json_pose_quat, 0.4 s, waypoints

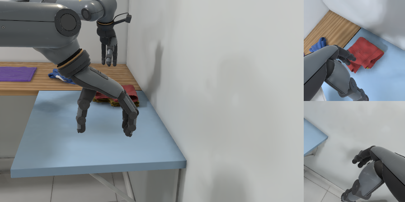R 518 -319 203, 0 0 -100, 100 0 0, 78, tips 17 0 124, 28 94 125, 6 94 125, -17 94 121. L 590 295 206, -5 -26 -96, -22 -94 27, 89, tips 16 6 124, 28 -100 125, 6 -100 125, -17 -100 121. Base. Camera 463 -949 478, 23 92 -32, 97 -22 7
{"right": {"position": [0.518, -0.319, 0.203], "rotation": [0.001, 0.708, 0.707, -0.002], "gripper": 0.078, "thumb": [0.017, 0.000, 0.124], "index": [0.028, 0.094, 0.125], "middle": [0.006, 0.094, 0.125], "ring": [-0.017, 0.094, 0.121]}, "left": {"position": [0.590, 0.295, 0.206], "rotation": [0.135, 0.984, -0.113, -0.009], "gripper": 0.089, "thumb": [0.016, 0.006, 0.124], "index": [0.028, -0.100, 0.125], "middle": [0.006, -0.100, 0.125], "ring": [-0.017, -0.100, 0.121]}, "base": [0.000, 0.000, 0.000]}

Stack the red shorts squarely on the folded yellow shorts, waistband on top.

{"right": {"position": [0.519, -0.320, 0.203], "rotation": [-0.004, 0.708, 0.706, -0.008], "gripper": 0.077, "thumb": [0.017, 0.001, 0.124]}, "left": {"position": [0.561, 0.234, 0.223], "rotation": [0.136, 0.984, -0.115, -0.011], "gripper": 0.096, "thumb": [0.016, 0.011, 0.123], "index": [0.029, -0.104, 0.124], "middle": [0.006, -0.105, 0.125], "ring": [-0.018, -0.105, 0.121]}}
